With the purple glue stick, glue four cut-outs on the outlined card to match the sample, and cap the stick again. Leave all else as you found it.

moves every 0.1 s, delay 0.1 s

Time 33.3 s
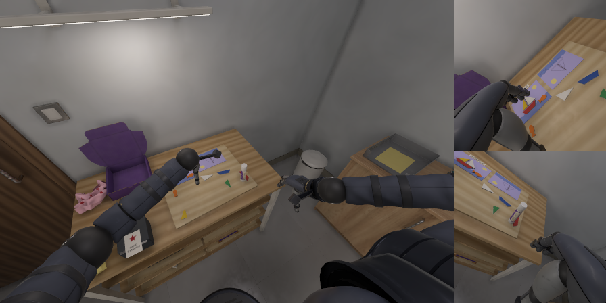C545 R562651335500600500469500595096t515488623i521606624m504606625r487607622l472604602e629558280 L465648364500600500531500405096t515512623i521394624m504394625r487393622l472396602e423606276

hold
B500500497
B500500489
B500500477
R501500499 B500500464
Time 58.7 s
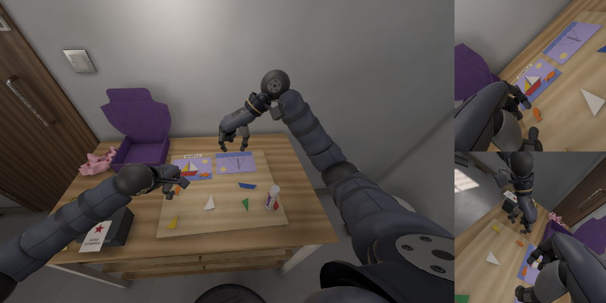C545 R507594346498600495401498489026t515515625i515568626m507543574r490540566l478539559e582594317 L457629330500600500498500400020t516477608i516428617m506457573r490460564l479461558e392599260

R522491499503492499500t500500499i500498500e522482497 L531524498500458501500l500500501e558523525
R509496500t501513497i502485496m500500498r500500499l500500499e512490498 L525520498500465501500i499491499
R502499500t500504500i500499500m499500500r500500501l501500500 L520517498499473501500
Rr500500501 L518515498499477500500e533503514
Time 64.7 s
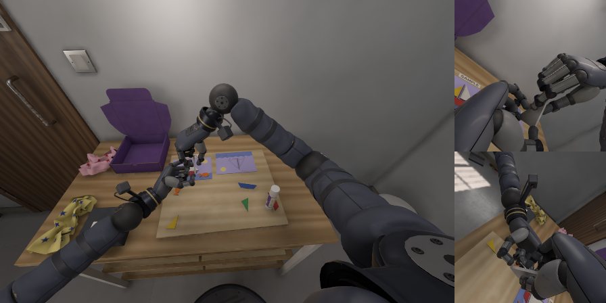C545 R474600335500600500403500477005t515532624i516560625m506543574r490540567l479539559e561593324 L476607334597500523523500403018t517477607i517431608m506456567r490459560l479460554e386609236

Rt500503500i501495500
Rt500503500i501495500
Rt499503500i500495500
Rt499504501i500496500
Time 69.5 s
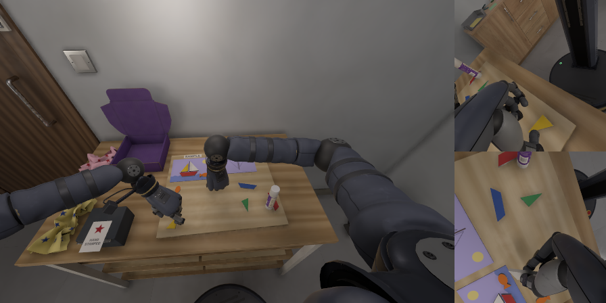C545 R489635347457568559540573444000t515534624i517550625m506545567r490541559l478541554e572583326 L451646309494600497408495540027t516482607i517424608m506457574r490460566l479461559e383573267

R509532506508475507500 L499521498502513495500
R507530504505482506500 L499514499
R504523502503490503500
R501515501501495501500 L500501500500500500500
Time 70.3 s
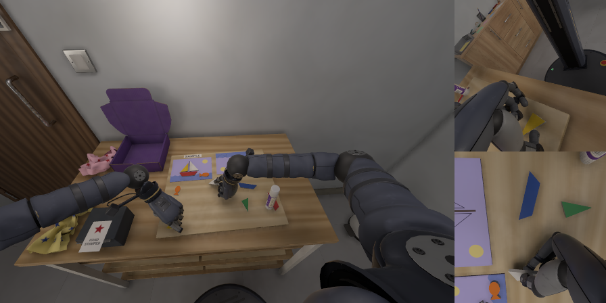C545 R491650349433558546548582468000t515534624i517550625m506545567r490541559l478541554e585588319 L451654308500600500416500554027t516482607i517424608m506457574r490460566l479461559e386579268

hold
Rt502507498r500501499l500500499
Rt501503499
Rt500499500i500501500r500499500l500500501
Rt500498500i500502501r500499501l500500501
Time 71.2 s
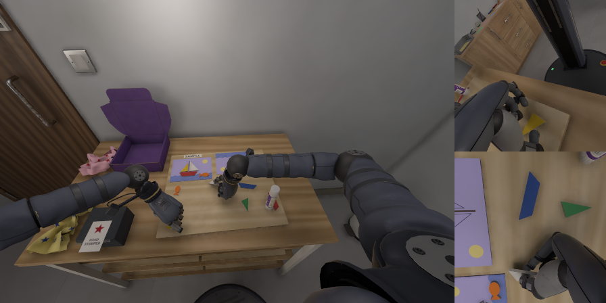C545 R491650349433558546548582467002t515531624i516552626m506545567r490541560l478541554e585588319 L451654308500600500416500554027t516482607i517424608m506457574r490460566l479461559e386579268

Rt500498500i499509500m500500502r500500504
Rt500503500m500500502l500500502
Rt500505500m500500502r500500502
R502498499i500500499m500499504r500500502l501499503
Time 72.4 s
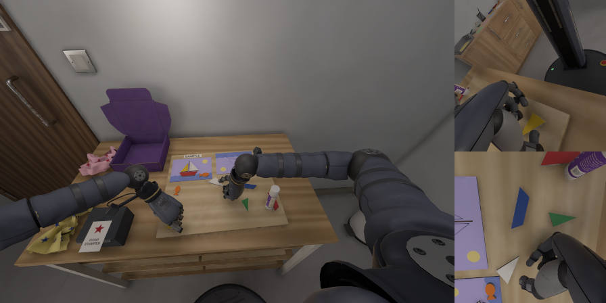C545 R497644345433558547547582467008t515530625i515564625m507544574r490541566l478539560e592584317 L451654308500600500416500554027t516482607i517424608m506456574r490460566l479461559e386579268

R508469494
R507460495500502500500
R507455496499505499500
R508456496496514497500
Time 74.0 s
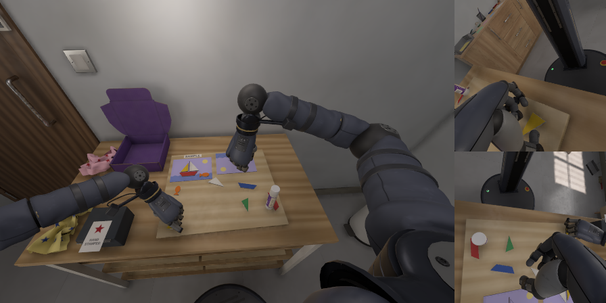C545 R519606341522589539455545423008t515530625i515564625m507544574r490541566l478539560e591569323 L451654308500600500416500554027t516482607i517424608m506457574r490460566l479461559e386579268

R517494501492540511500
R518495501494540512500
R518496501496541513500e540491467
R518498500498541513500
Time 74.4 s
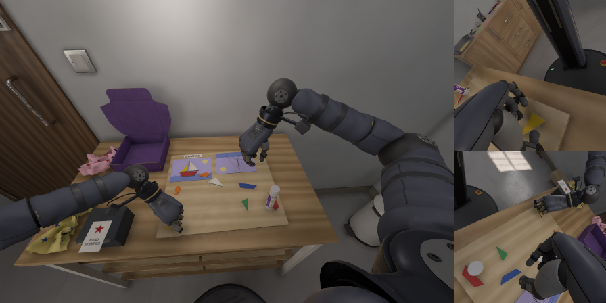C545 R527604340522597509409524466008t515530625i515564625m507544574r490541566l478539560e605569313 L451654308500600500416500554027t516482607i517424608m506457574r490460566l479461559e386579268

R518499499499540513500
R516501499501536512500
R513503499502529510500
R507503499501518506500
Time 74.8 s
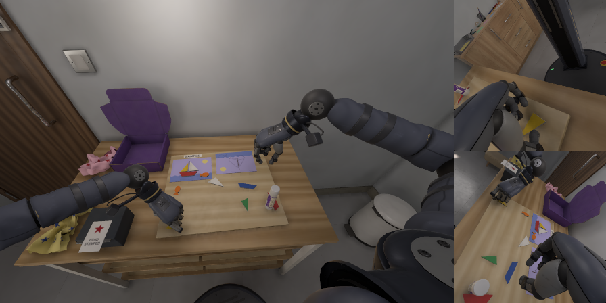C545 R533603340507600499402508516008t515530625i515564625m507544574r490541566l478539560e621563296 L451654308500600500416500554027t516482607i517424608m506456574r490460566l479461559e386579268

hold
R500501500
hold
R500500500501500500500 Lt500499500i500501500
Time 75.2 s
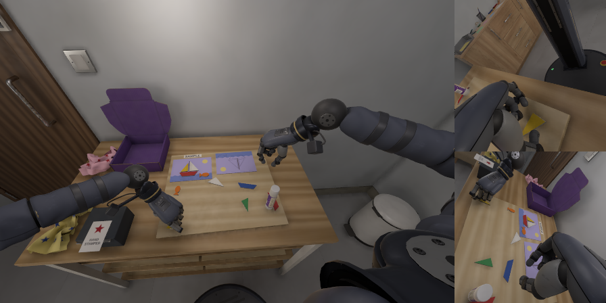C545 R535604339500600499407500537008t515530625i515564625m507544574r490541566l478539560e625561290 L451654308500600500416500554027t516482607i517424608m506456574r490460566l479461559e386579268

L501503499t500494500i500505500
R500500499500500500500 L501509499
R500500500 L501511500i500505500
L500509500i501505500
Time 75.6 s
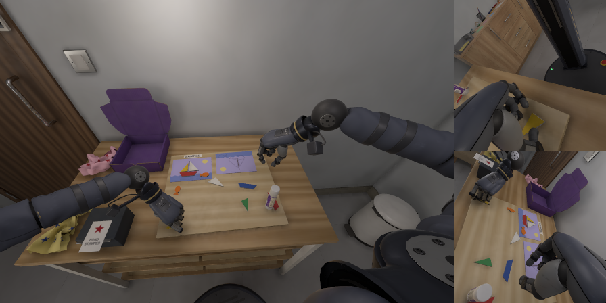C545 R535604339500600500407500537008t515530625i515564625m507544574r490541566l478539560e625561290 L451655308500600500416500554021t516478607i517428608m506457574r490460566l479461559e386580268

L500505500i501505500
Lt501498500i501505500
Lt501497500i500505500
Lt501496499i500505500
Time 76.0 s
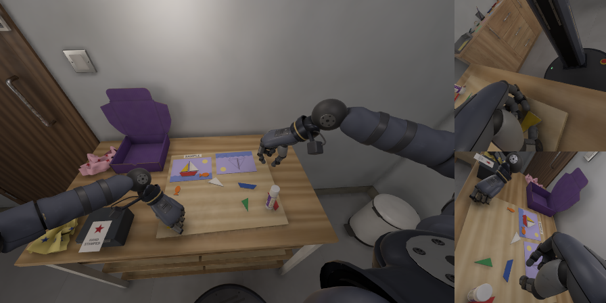C545 R535604340500600500407500537008t515530625i515564625m507544574r490541566l478539560e625561290 L451658308500600500416500554016t517476607i518434608m506457574r490460566l479461559e387581268

Lt500496499i500505500
Lt500500499i500501499
Lt500498498i500503498m500500497r500500498l500500498
Lt500498499r500500497
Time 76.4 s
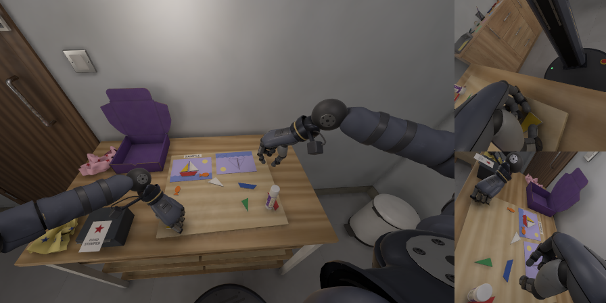C545 R535604340500600500407500537008t515530625i515564625m507544574r490541566l478539560e625561290 L451658308500600500416500554012t517474607i518437608m506457574r490460566l479461559e387581268

L500499500t500497499m500500497l500500497
L500496500m500500497r500500497
L503493501500497500500t500498499
L507492503500492500500i501504499m500500498r500499498
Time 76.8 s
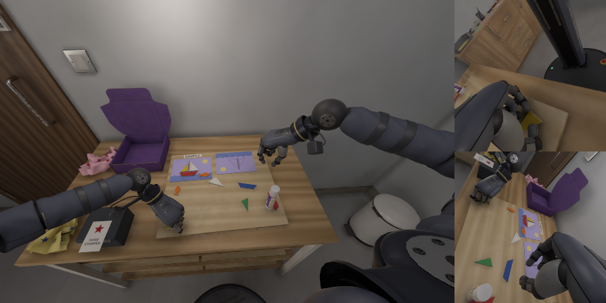C545 R535604340500600500407500537008t515530625i515564625m507544574r490541566l478539560e625561290 L451657308500600500416500554012t517473607i518436608m506456570r490460563l478460556e387581268

L514491508500482500500
L521490512501472499500e496494498
L526491515501466499500
L529493516500463500500
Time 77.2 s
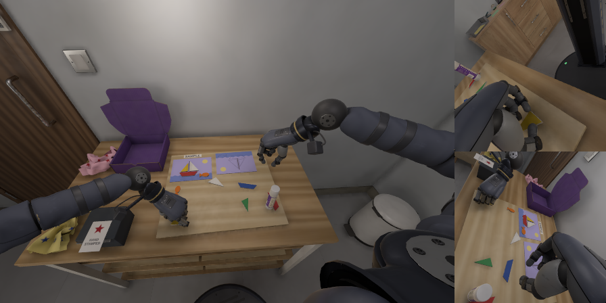C545 R535604340500600500407500537008t515530625i515564625m507544574r490541566l478539560e625561290 L456654311500600500407500537012t517473607i518436608m506456569r491459561l478461556e386579267

L528496515500464500500
L526497514500466499500
L525498513500468500500
L524499512500469500500i500505498r499499499l501499499e509507507
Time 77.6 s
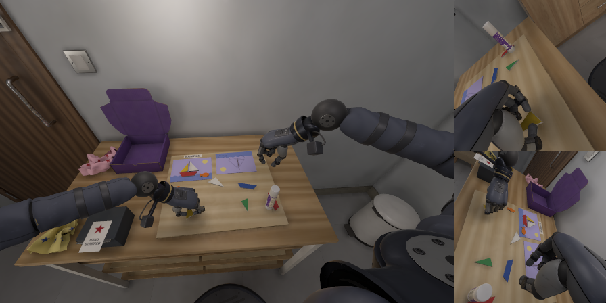C545 R535604340500600500407500537008t515530625i515564625m507544574r490541566l478539560e625561290 L468652318500600500402500480012t517473607i518436608m506456568r491459561l478461556e386577269

L525499512501469499500m500500499e511530498
L525501513500467500500e517543496
L527501516500463500500r500500499l500500499
L529502517501461500500
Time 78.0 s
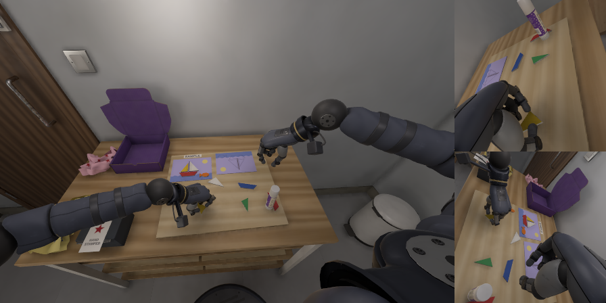C545 R535604339500600500407500537008t515530625i515564625m507544574r490541566l478539560e625561290 L478651323500600500417500444012t517473607i518436608m506456568r490459560l479460555e392586270

L530502518501460500500
L529504517500460500500
L528507516500461501500e554526512
L524510513500467501500e551519510
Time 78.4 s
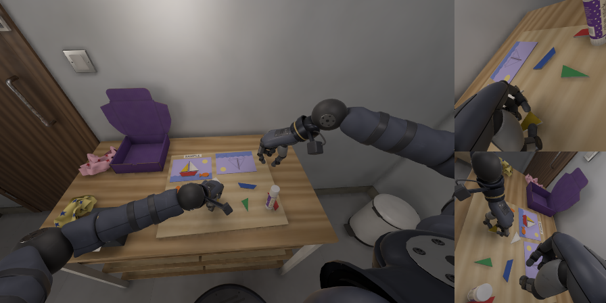C545 R535604340500600500407500537008t515530625i515564625m507544574r490541566l478539560e625561290 L492652331501600500466500406012t517473607i518436608m506456568r490459560l478460554e409601274

L518512510500475501500e542514506
L510512506500484501500e527510502
L504508502
L501505500500498500500
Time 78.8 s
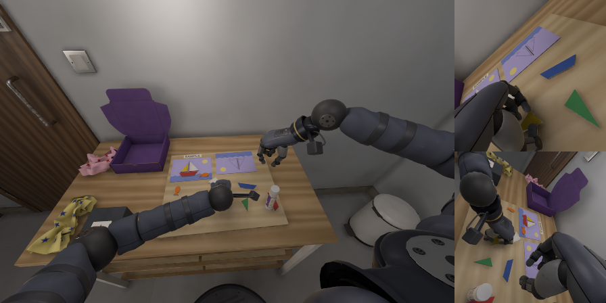C545 R535604340500600500407500537008t515530625i515564625m507544574r490541566l478539560e625561290 L499656335500600500502500400012t517473607i518436608m506456568r490459560l478460554e426607277

hold
hold
Lt500499499i501504498r500500501l500500501
Li500502499
Lt500501500i500499500r500500499l500500499
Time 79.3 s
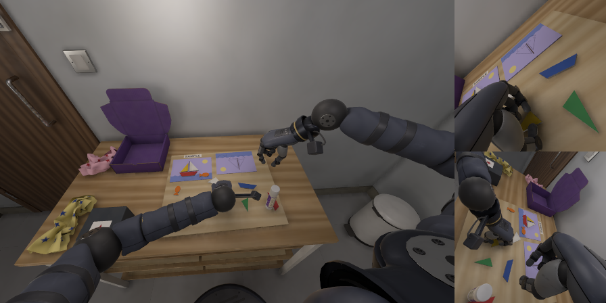C545 R535604340500600500407500537008t515530625i515564625m507544574r490541566l478539560e625561290 L500658335500600500505500400012t517473607i518436608m506456568r490459560l478460554e427608277

Lt500502500i500498500r500500499l500500499
Lt500503500i500497500
Lt499508500i499490500m500500503r500500502l500500502
Lt499505500i499492500m500500504r500499503l501501504
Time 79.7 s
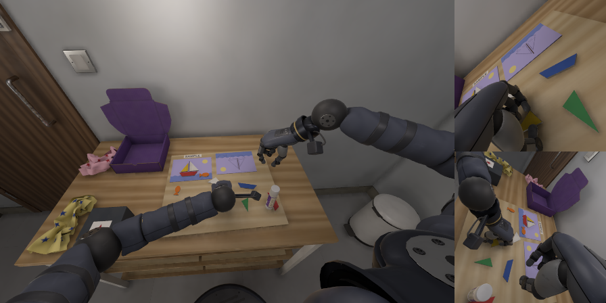C545 R535604340500600500407500537008t515530625i515564625m507544574r490541566l478539560e625561290 L500658335500600500505500400015t517475607i518434608m506456568r490459559l478460554e427608277

Li499495499m500500505r500500504
Lr500500502l501501503
L500498500m500500502r500500502
L500494500m500500501r500500502
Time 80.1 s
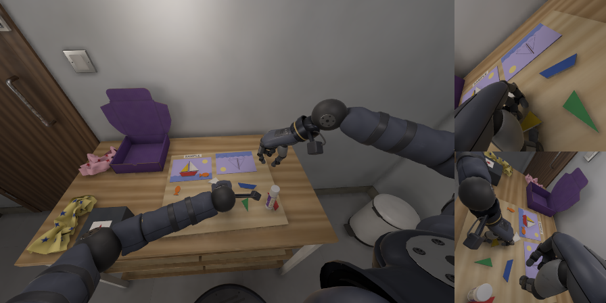C545 R535604340500600500407500537008t515530625i515564625m507544574r490541566l478539560e625561290 L500658335500600500505500400023t516480607i516427608m506457572r490459563l479461558e427608277

L496491501500503500500m500500501l500500501
L490490502500509500500r500501501
L479488504500518500500r500501501
L468486507500529500500e452476497
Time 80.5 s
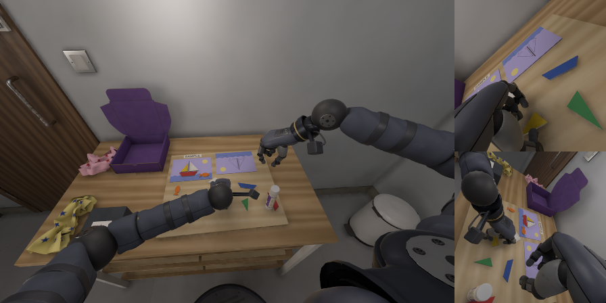C545 R535604340500600500407500537008t515530625i515564625m507544574r490541566l478539560e625561290 L498655336500600500499500400023t516480607i516427607m506457574r490459565l479461559e424606277

L459488509500537500500e444467495
L455491509499541500500
L457494508499539500500
L462496509500535499500
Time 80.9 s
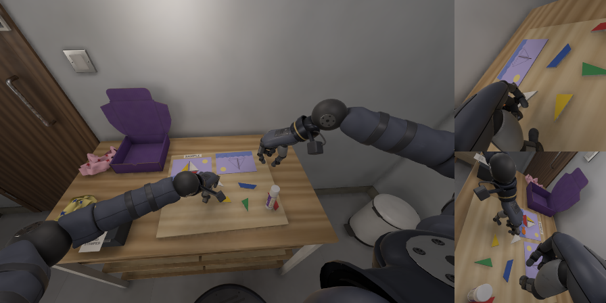C545 R535604340500600500407500537008t515530625i515564625m507544574r490541566l478539560e625561290 L483650339499600499451499413023t516480607i516427607m506457574r490460566l479461559e403594275

L465498508500532499500
L466499508500530499500e490483500
L468501508500529500500
L468502508500529500500
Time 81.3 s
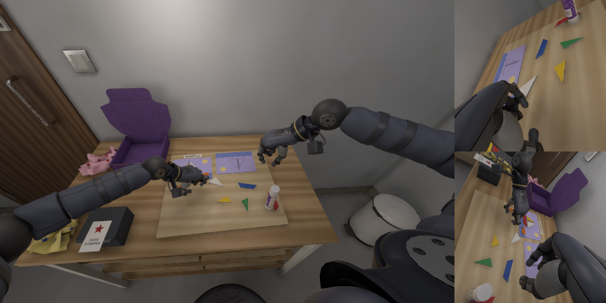C545 R535604340500600500407500537008t515530625i515564625m507544574r490541566l478539560e625561290 L467649342499600500416499445023t516480607i516427607m506457574r490460566l479461559e394583274

L466506507500533500500
L464509507500535500500
L471510506500529499500
L482509504500519500500
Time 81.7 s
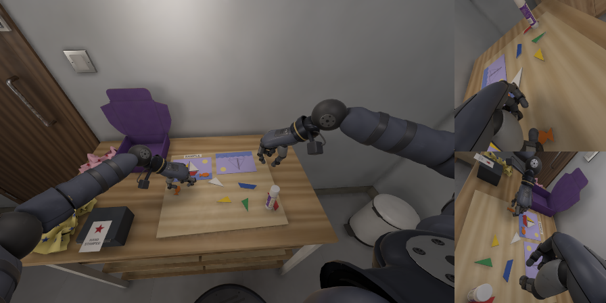C545 R535604340500600500407500537008t515530625i515564625m507544574r490541566l478539560e625561290 L453651346499600500401499488023t516480607i516427607m506457574r490460566l479461559e398585276

L491505502500509501500
hold
hold
L500500499500500500500
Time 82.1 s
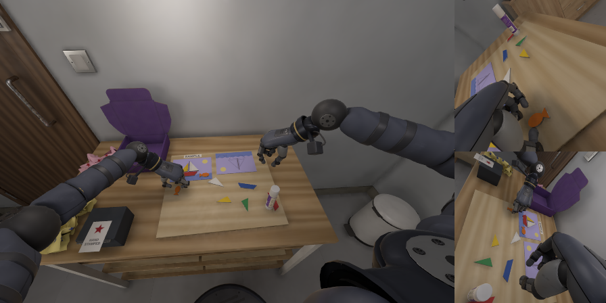C545 R535604339500600500407500537008t515530625i515564625m507544574r490541566l478539560e625561290 L448653347500600500400500506023t516480607i516427607m506457574r490460566l479461559e403586279

L500501500t501495499i501504500
L500506500t501494499i501505500
L501511500i501505500
L501511499t500498500i500505500
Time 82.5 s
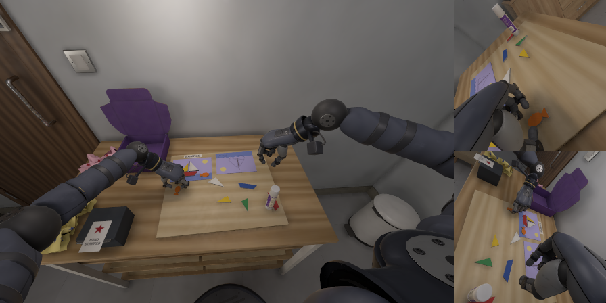C545 R535604340500600500407500537008t515530625i515564625m507544574r490541566l478539560e625561290 L448654347500600500400500506018t517476606i517430607m506457574r490460566l479461559e403587279

L500508500t500499500i500505500
L500504500t500499500i500505500
Lt500497500i500505500
Lt500496500i500505500
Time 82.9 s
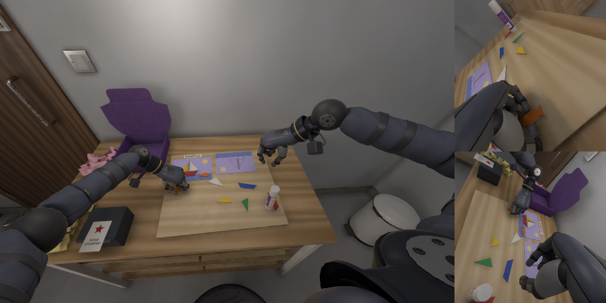C545 R535604340500600500407500537008t515530625i515564625m507544574r490541566l478539560e625561290 L448658347500600500400500506012t517474606i518436608m506457574r490460566l479461559e405588279

Lt501496500i501505500
Lt500499500i500501500
Lt500499499i500502498m500500499r500500499l500500499
Lt500498499i500503498m500500497r500500497l501500498
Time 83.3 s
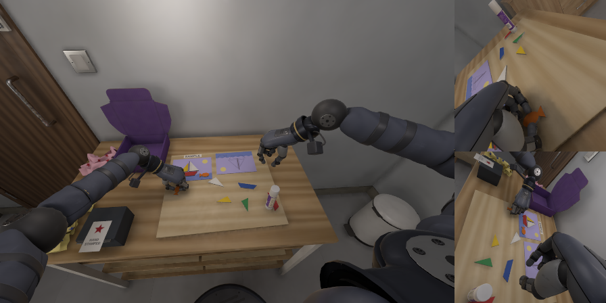C545 R535604340500600500407500537008t515530625i515564625m507544574r490541566l478539560e625561290 L448658347500600500400500506009t517471607i518439608m506457574r490460566l479461559e405588280

Lt501497499i501504499l501500497
L500498500i501504499m500500497r500500497
L501495500m500500497r500500497l500499498
L503492499500495500500t499498498m500500497r500499498l500499498
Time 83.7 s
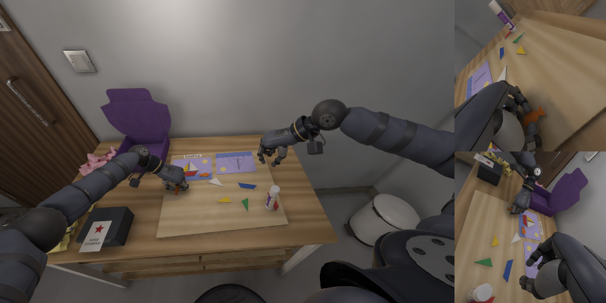C545 R535604340500600500407500537008t515530625i515564625m507544574r490541566l478539560e625561290 L448657347500600500400500506008t518470607i518438609m506457570r490460562l479461556e405588280

L506491498500488500500e483494490
L510490496500477500500e475494485
L515489495500468500500e472492481
L517491494501466500500
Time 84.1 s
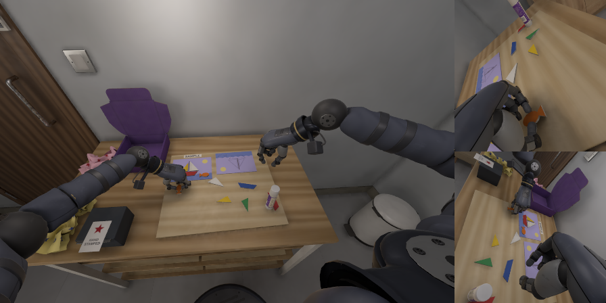C545 R535604339500600500407500537008t515530625i515564625m507544574r490541566l478539560e625561290 L451653346499600500402499481008t517470607i518438609m506457568r490459561l479460555e399586276

L517494494501467499500m500499499r499499499
L517498494500468499500e489496491
L517499494499468499500e496510490
L517500494499468499500e504528488
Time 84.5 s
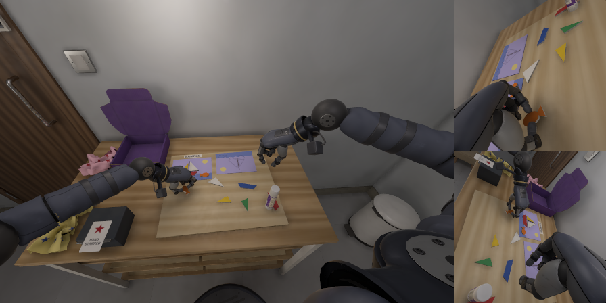C545 R535604340500600500407500537008t515530625i515564625m507544574r490541566l478539560e625561290 L458652344499600500418500443008t517470607i518438609m506456567r490459560l479460555e391583271

L518501494500465500500e511537488
L519502495501461500500e518535493
L519504496501460500500
L519507496500461500500
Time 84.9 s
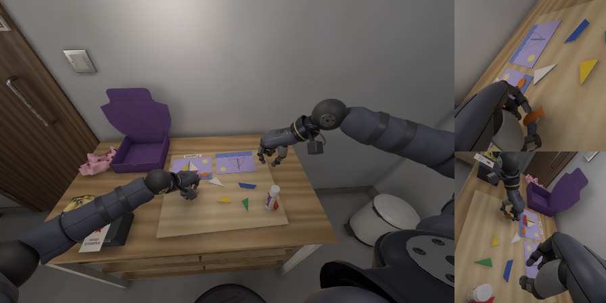C545 R535604340500600500407500537008t515530625i515564625m507544574r490541566l478539560e625561290 L467652341501600500463500407008t517470607i518438609m506456567r490458560l479460555e395596266

L515511496500468501500
L511514496500477501500
L505512498500487501500
L502507499
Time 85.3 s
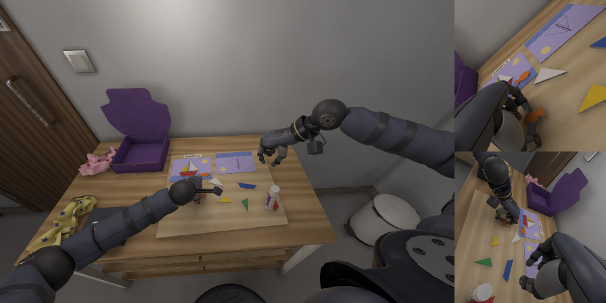C545 R535604340500600500407500537008t515530625i515564625m507544574r490541566l478539560e625561290 L472657339501600500504500400008t517470607i518438609m506456567r490458560l479460555e406607266

L500503500
hold
hold
Lt500499499i500504498
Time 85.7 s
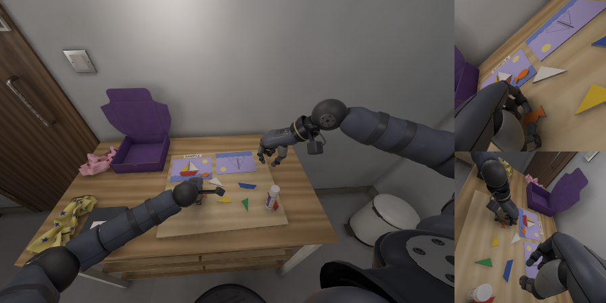C545 R535604340500600500407500537008t515530625i515564625m507544574r490541566l478539560e625561290 L473658339500600500505500400008t517470607i518438609m506456567r490458560l479460555e408608267

Lt500499500i500501500
Lt500501500i500499500
Lt500502500i500497500
Lt500504501i500496500
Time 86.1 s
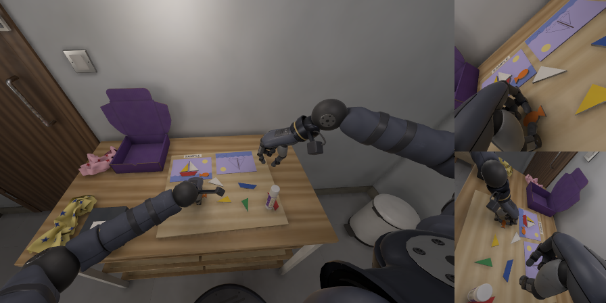C545 R535604340500600500407500537008t515530625i515564625m507544574r490541566l478539560e625561290 L473658339500600500505500400009t517471607i518438609m506456567r490458560l479460555e408608267

Lt499509501i499490499m500500502r500500502l500500502
Lt498512501i498487499m500501505l500501502
Lt498508500m500501505l500501503
Lt499503499m500500504r500500502
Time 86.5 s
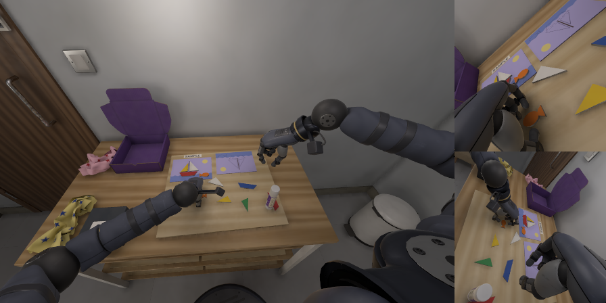C545 R535604340500600500407500537008t515530625i515564625m507544574r490541566l478539560e625561290 L472658339500600500505500400026t516482608i517426608m506456571r490459562l478461557e408608267

Lr500500502
Lt501500499m500500502r500500502l501500502
L500497500r500500502
L499492499
L497486497500502500500r500501501
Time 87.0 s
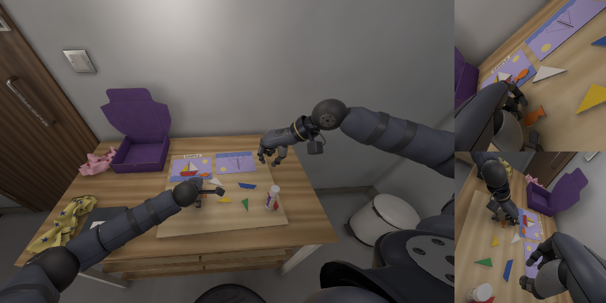C545 R535604340500600500407500537008t515530625i515564625m507544574r490541566l478539560e625561290 L472658339500600500505500400028t516483607i516423608m506456574r490459564l479461559e408608267

L493480494500504500500
L487467487500509500500r500501501e474482496
L480456480500514500500e463474491
L474452474500517500500e457470484
